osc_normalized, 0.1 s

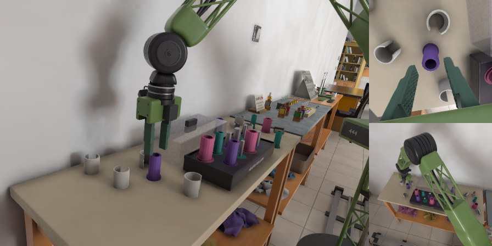R 929 105 78, 0 0 -100, -72 -70 0, 45. Base. Camera 979 675 332, -19 -94 -29, -98 16 11

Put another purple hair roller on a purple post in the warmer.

[-0.001, -0.003, -0.038, 0.000, 0.000, 0.000, 0.14, 0.000, 0.000, 0.000]
